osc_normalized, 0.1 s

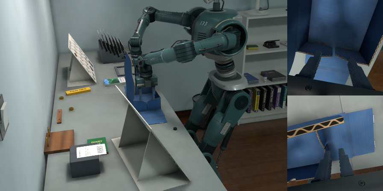R 450 -146 110, 1 2 -100, 0 -100 -2, 17. L 445 118 80, -1 0 -100, -100 0 1, 56. Base. Camera 750 1673 786, -17 -90 -40, -98 20 -4

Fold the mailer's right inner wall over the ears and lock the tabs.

[0.009, -0.142, -0.034, 0.000, 0.000, 0.000, 1.00, 0.000, 0.000, 0.000, 0.000, 0.000, 0.000, -0.01, 0.000, 0.000, 0.000]
